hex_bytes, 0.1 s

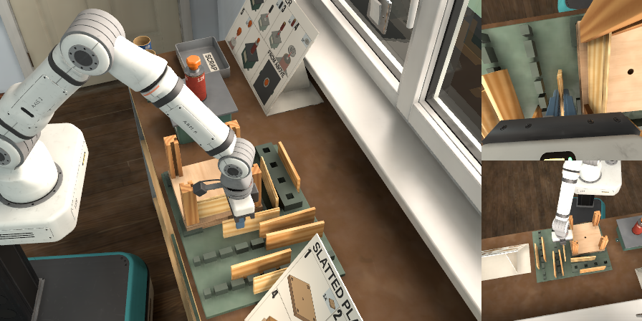R -23 1076 794, 0 100 0, -28 0 96, 7. Camera 1138, -1 73 68, 100 2 0

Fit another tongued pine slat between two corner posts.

7FF800750800800800FFF
